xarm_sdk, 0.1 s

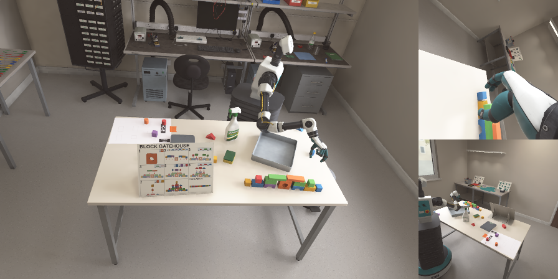R 539 -575 136, 4 -41 -91, 98 -15 12, 51, tips 15 13 125, 24 80 126, 6 80 125, -10 41 66, -22 39 59. Base. Camera 364 -2046 1256, -27 72 -63, 90 43 10
arm.set_servo_cartesian([539.1, -575.3, 136.5, 172.7, 23.1, 78.2])
arm.set_gripper_position(456)
arm.move_thumb(14.9, 13.4, 124.6)
arm.move_index(23.6, 79.5, 125.6)
arm.move_middle(6.4, 80.3, 125.1)
arm.move_ring(-10.1, 40.7, 66.2)
arm.move_little(-21.6, 39.0, 59.3)
base.move(0.0, 0.0, 0.0)

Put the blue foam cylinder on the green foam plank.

arm.set_servo_cartesian([535.3, -537.7, 124.6, 173.6, 24.2, 89.1])
arm.set_gripper_position(455)
arm.move_thumb(14.8, 13.6, 124.6)
arm.move_index(24.5, 79.9, 125.4)
arm.move_middle(6.4, 80.3, 125.0)
arm.move_ring(-10.1, 40.8, 66.3)
arm.move_little(-21.2, 39.2, 58.6)
